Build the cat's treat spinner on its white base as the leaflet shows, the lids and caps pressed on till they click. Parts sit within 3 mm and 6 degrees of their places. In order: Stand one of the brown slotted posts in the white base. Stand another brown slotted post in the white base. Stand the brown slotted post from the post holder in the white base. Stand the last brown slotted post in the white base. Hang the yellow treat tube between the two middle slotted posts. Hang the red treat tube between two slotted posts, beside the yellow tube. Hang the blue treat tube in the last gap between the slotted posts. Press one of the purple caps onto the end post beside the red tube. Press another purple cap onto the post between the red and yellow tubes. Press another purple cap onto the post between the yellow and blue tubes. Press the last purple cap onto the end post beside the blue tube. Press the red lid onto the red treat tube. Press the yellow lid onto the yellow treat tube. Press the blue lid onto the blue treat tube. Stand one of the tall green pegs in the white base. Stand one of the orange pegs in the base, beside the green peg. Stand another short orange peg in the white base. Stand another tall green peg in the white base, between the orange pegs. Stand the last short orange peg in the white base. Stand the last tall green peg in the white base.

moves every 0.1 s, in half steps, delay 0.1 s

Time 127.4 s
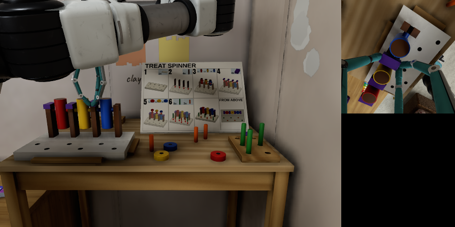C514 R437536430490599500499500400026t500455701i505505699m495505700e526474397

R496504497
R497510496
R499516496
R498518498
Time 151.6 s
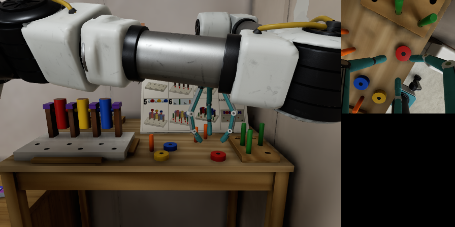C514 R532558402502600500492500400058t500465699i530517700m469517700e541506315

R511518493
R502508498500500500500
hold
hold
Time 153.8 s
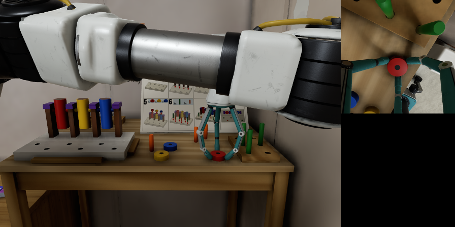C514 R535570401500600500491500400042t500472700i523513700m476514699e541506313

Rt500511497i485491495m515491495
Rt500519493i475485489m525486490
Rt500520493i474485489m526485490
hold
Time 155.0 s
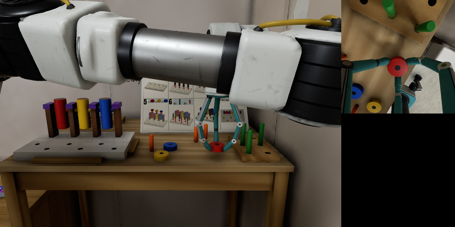C514 R533561402500600500491500400038t500474698i520513699m478513698e541505315

R450440512496500499500
R438440514
R425440518
R413440521498500502500
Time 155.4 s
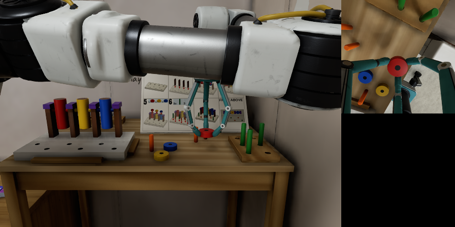C514 R523550404500600498491498400038t500474698i520513699m478512698e544501322

R402442523496500501500
R394444524
R387446528496500499500
R383448527496500499500
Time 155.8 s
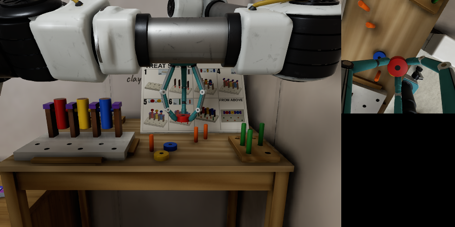C514 R507542408500600497491497400038t500474698i520513699m478512698e545495333

R379450528496500501500m526487490
R377454528496500501500e486438603
R377458528e478432602
R377460528498500502500e470434603
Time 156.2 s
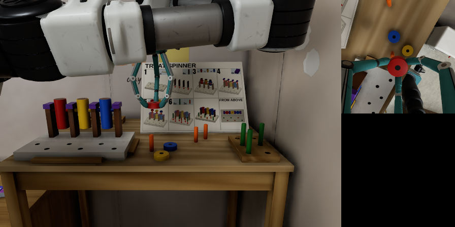C514 R486533414501600494491494401038t500474698i521513699m479513698e545484353

R377464530496500501500e464440606
R375466530e453444609
R375470530496500501500e446446606
R373472528e436448603
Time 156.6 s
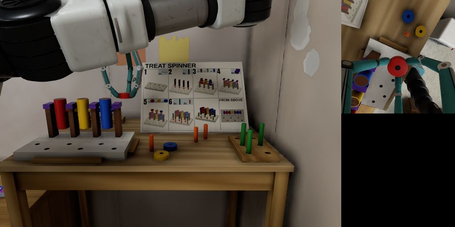C514 R464527419501600492491492401038t500474698i521513699m479513698e537471374

R373474530498500502500e431452598
R373476532498500502500e421454594
R373478530498500502500e416460590
R373482530498500502500e410462583
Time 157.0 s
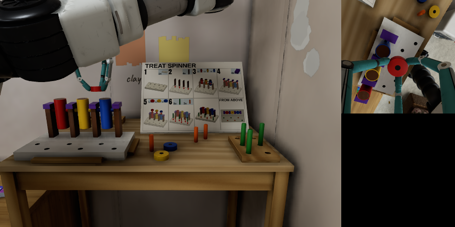C514 R439523426501599489491489401038t500474698i521513699m479513698e519459398

R373488530498500502500
R379496528498502502500
R385504527498502502500
R402512521498500502500
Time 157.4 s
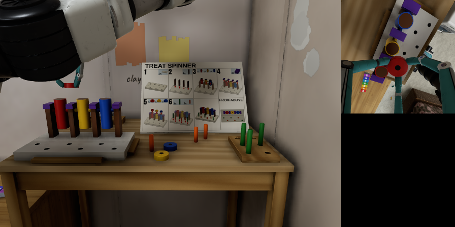C514 R420521430501599487491488401038t500474698i521513699m479513698e505454409

R421522518
R450528512500500502500t500517496i474484489m525485490
R473530505
R490520499
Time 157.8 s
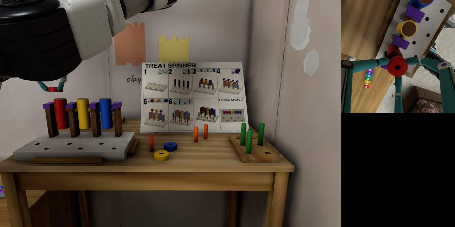C514 R407526434500599486491486401038t500474698i521512699m478512698e492455418

hold
hold
hold
hold
R507504505
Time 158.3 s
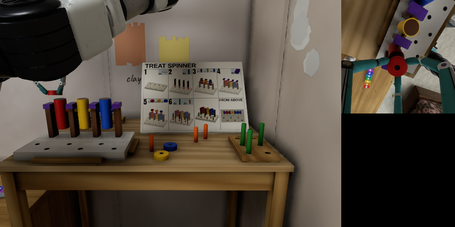C514 R406528434500599486491486401038t500473698i520512698m478512698e492456419

R517508510498500500500
R517512510
R507512505
R500510500
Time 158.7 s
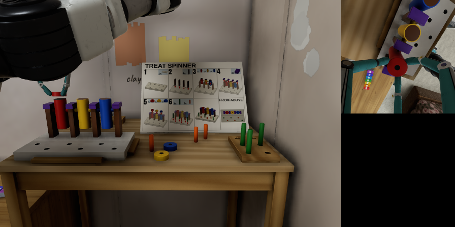C514 R409529435499599485491485402038t500473698i520512698m478512698e494457419

R496506497
R497504494
R497502492502500498500
R498500488512500500500e508484487
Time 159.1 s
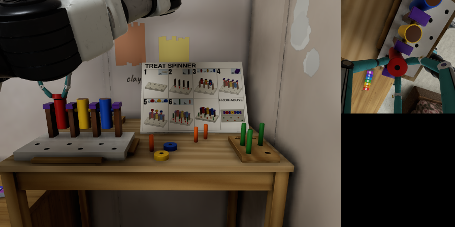C514 R409531435500599486491486401038t500473698i520512698m478512698e494458419

R498500486522500499500
R498502486524500499500
R497504490518500500500
hold
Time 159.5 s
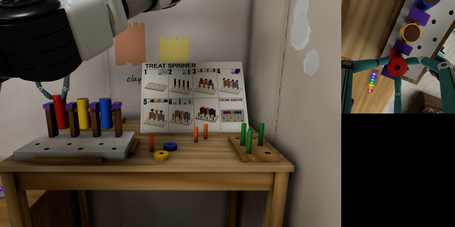C514 R409532434500600498491498400038t500473698i520512698m478512698e495454416

hold
hold
hold
R498504500
R498510502500500498500
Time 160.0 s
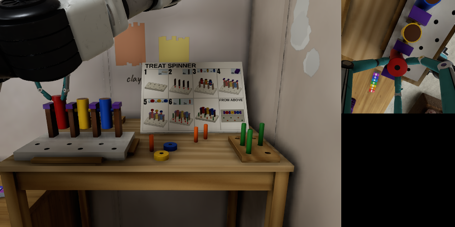C514 R409532434500600499491499400038t500473698i520512698m478512698e496454416

R498516502
R498518502
R498516500
R498516498m525488491
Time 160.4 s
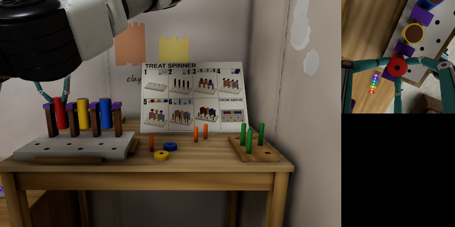C514 R409534434500600500491500400037t500473698i520512698m479512698e495455417

R498516498
R498512498
R498506498
R500498500
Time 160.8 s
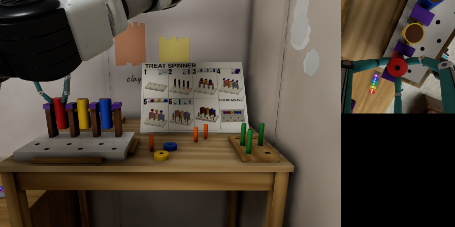C514 R409535434500600500491500400037t500473698i521512698m479512698e495455417

R498498498
hold
hold
R498496498t500509498i487492496m512493497
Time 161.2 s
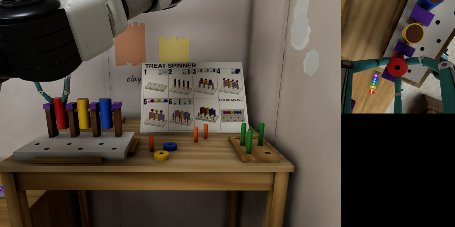C514 R409534434500600499491500400037t500473698i521512698m479512698e495455417

R498494498t500501500i499500500m500500501
R498494498t500499500i501501500m499500500
R498492498t500498500i501501500m499501500
R498492498t500498500i501500500m499501499
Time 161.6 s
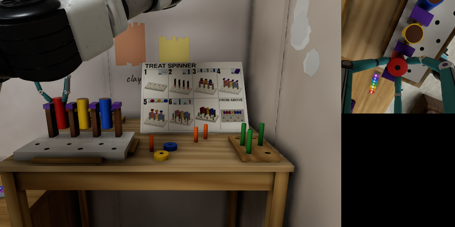C514 R409534434500600499491499400042t500471699i523513699m477513699e495455417

R498488498t500498500i502501500m499501500
R498480498t500495500i507503500m495503500
R496470497i507504501m494503501
R496466497t500497501m495503501
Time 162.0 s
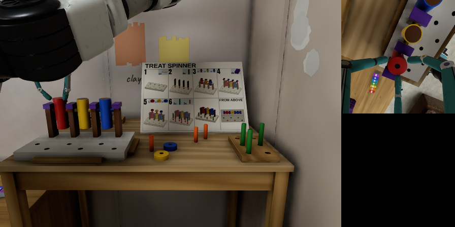C514 R409531434500600499491499400050t500467699i527515699m474515698e495454416

R496468497t500499501m497502501
R498478498
hold
hold
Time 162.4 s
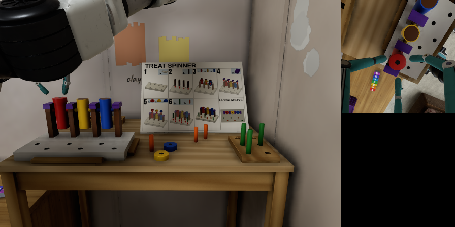C514 R409526434500600499491499400057t500465700i530517700m470517700e495452415

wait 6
R504486497
R515472492
R536464485
R558468475
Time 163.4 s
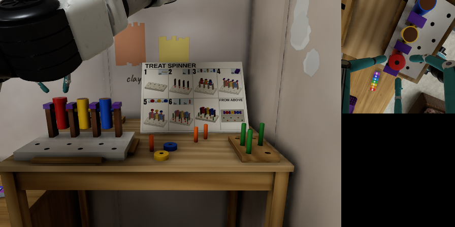C514 R410525434500600499491499400057t500465700i530517700m470517700e496452414

R581480466e580510444
R598492458500500500500e592520431
R609502456e601532421
R611510454e602542415
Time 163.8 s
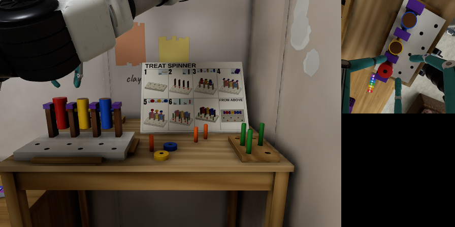C514 R423521429500600500491500400057t500465700i530517700m470517700e509452405

R613518454e597552410
R611524456e593558403
R609530456e586564398
R607534456e581570392
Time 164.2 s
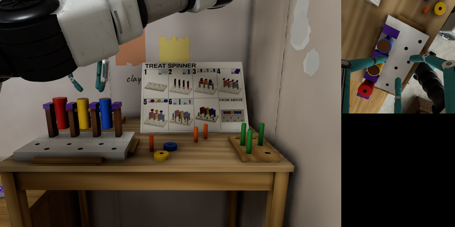C514 R447525420499600500491500400057t500465700i530517700m470517700e530463384

R607540456e571574386
R604544457e564580381
R604550459e552582378
R600554461e541580376
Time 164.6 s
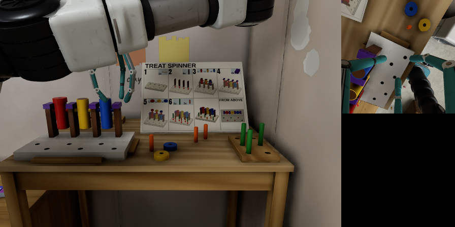C514 R466532413499600500491500400057t500465700i530517700m470517700e541477364

R596562460
R590568461
R581574466
R568576473
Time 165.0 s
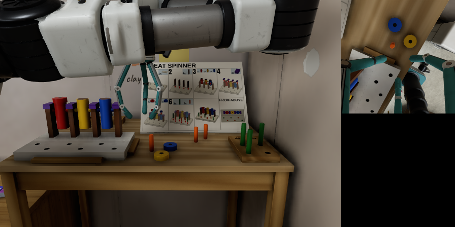C514 R482542407499600500491500400057t500465700i530517700m470517700e545487348

R547574480
R530568486
R515556492
R507542495
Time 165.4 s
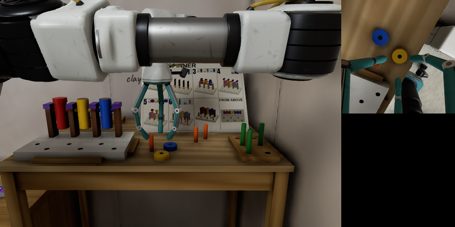C514 R493557403500600499491499400057t500465700i530517700m470517700e545496333

R500522498502500500500
hold
hold
R496498497
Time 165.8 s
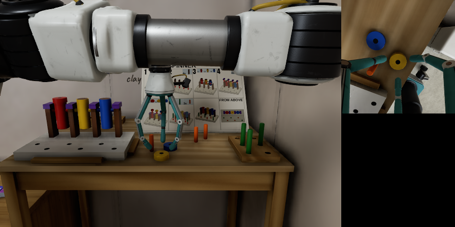C514 R494562403500600500491500400057t500465700i530517700m470517700e545497331

hold
R496500497
R498512500
R498524500
R498532500
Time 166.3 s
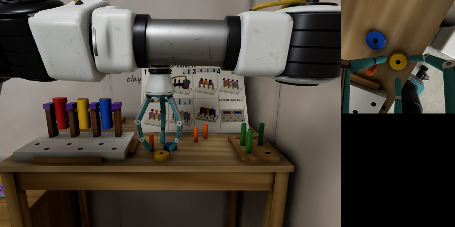C514 R493563403500600500491500400057t500465700i530517700m470517700e545497331

R496532499
R496526497
R498518498
hold
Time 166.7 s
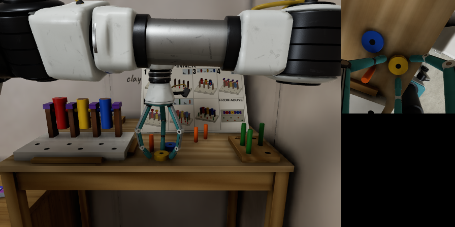C514 R493569403500600500491500400057t500465700i530517700m470517700e545497331

hold
hold
Rt500503500i498499500m502499500
Rt500509500i493496500m507496500
Rt500502500i498499500m502499500
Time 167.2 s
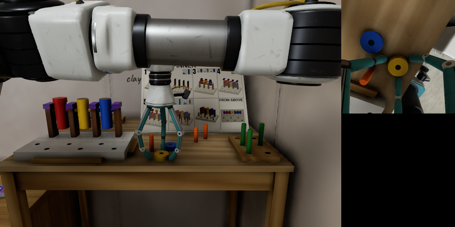C514 R494570403500600500491500400051t500469700i528516700m472516700e545497331

Rt500507498i491495498m509495498
Rt500503500i498499500m502499500
Rt500505500i496498500m504498500
Rt500503499i495497499m505497499
